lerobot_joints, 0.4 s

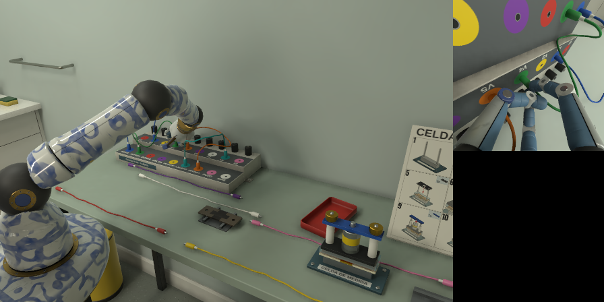R joints 28 63 47 77 15 29 -82, 718 154 83, 39 68 -62, 31 54 78, 12, tips 0 22 119, 7 6 142, -9 7 143. Torso joints 538. Base. Camera -261 -752 626, 75 52 -41, 55 -83 -5
{"j1.pos": 28.0, "j2.pos": 62.9, "j3.pos": 46.5, "j4.pos": 77.4, "j5.pos": 15.2, "j6.pos": 28.6, "j7.pos": -82.5, "grip.pos": 8, "thumb_x.pos": 0.0, "thumb_y.pos": 21.7, "thumb_z.pos": 119.2, "index_x.pos": 7.4, "index_y.pos": 5.7, "index_z.pos": 142.1, "middle_x.pos": -8.6, "middle_y.pos": 6.5, "middle_z.pos": 142.8, "t1.pos": 537.7, "forward.pos": 0.0, "left.pos": 0.0, "turn_left.pos": 0.0}

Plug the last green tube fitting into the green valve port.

{"j1.pos": 26.9, "j2.pos": 61.6, "j3.pos": 45.6, "j4.pos": 76.7, "j5.pos": 15.1, "j6.pos": 29.7, "j7.pos": -80.7, "grip.pos": 8, "thumb_x.pos": 0.0, "thumb_y.pos": 21.5, "thumb_z.pos": 118.7, "index_x.pos": -8.8, "index_y.pos": -4.7, "index_z.pos": 130.0, "middle_x.pos": 8.3, "middle_y.pos": -4.2, "middle_z.pos": 131.0, "t1.pos": 537.5, "forward.pos": 0.0, "left.pos": 0.0, "turn_left.pos": 0.0}
